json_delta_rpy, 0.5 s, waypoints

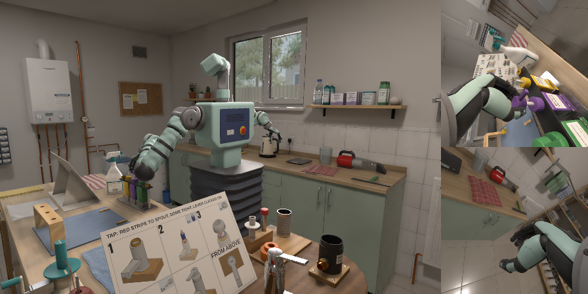R 31 -562 290, 0 0 -100, -72 -69 0, 40, tips 12 13 104, 18 66 105, 3 66 105. L 358 330 193, -5 29 -96, -97 -23 -2, 19, tips 12 -24 104, 18 -55 105, 3 -55 106. Base. Camera -973 1001 571, 69 -70 -17, -71 -70 -1

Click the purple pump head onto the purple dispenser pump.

{"right": {"position": {"x": -0.2, "y": -0.2, "z": -0.1}, "thumb": {"thumb_x": -0.2, "thumb_y": 0.1, "thumb_z": 0.0}, "index": {"index_x": 0.1, "index_y": 0.1, "index_z": 0.0}, "middle": {"middle_x": 0.0, "middle_y": -0.1, "middle_z": -0.1}}, "left": {"position": {"x": -0.6, "y": -1.5, "z": -14.1}, "rotation": {"roll": 0.7, "pitch": 0.0, "yaw": 0.0}, "grip": 0.05, "thumb": {"thumb_x": 2.0, "thumb_y": -14.2, "thumb_z": -4.0}, "index": {"index_x": -1.0, "index_y": 8.5, "index_z": -2.7}, "middle": {"middle_x": 0.3, "middle_y": 5.3, "middle_z": -2.2}}, "base": {"forward": -0.1, "left": 0.0, "turn_left": 0.0}}
